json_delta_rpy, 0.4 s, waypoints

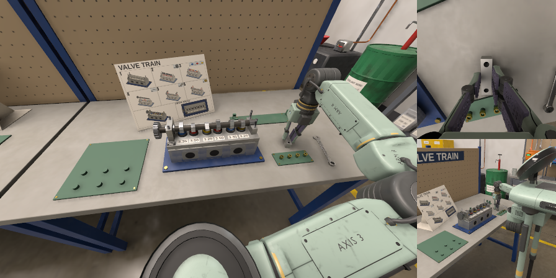R 632 -414 38, 0 0 -100, -31 -95 0, 19. Base. Head -7 45. Camera 237 -10 459, 70 -9 -70, -12 -99 0

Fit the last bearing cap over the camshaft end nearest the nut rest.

{"arm": {"position": {"x": -0.2, "y": 5.0, "z": 43.1}, "rotation": {"roll": 0.1, "pitch": -0.1, "yaw": 0.5}, "grip": 0.11}, "base": {"forward": -0.1, "left": -0.1, "turn_left": 0.0}, "head": {"pan": 0.1, "tilt": 0.0}}
